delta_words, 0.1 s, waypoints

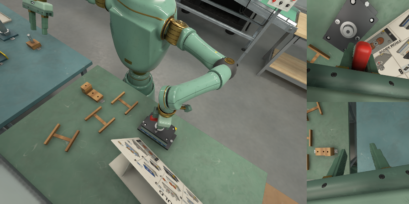R -462 488 671, -18 88 -43, -92 0 39, 51. L 120 616 292, 1 100 0, -11 0 -99, 20. Base. Camera 798, 12 83 55, 99 -14 0

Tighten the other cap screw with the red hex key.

R up 1 L left 1 near 2 cw 28 close 19 B500500500
